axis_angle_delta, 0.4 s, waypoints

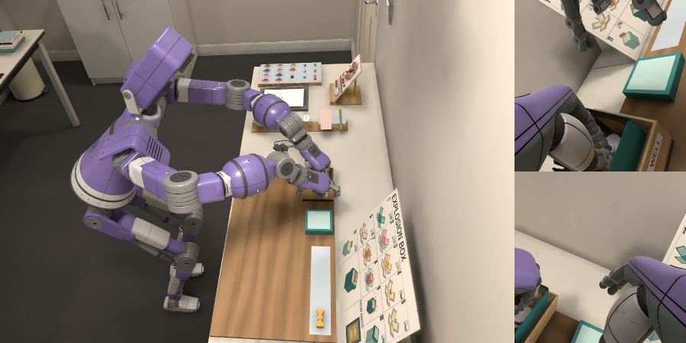R 660 -225 146, 2 26 -97, 100 -8 0, 96, tips 15 -12 123, 24 106 124, 6 106 126, -10 40 66. L 673 -98 71, 11 4 -99, -74 67 -5, 0, tips 16 -37 124, 17 -55 125, 7 -44 68, -10 -42 60. Base. Camera 597 -1232 1269, -8 70 -71, 100 2 -10

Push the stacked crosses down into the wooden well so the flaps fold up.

right position: 0.0 0.0 0.0; thumb: 0.0 0.0 0.1; index: 0.0 0.0 0.0; middle: 0.0 0.0 0.0; ring: 0.0 0.0 0.0
left position: 0.1 -0.2 0.0; rotation: 0.00 0.00 1.00 3.6; thumb: 0.1 -0.3 -0.1; index: 0.0 0.4 -0.1; middle: 0.0 0.0 0.0; ring: 0.0 0.0 0.0
base: 0.0 0.0 0.0
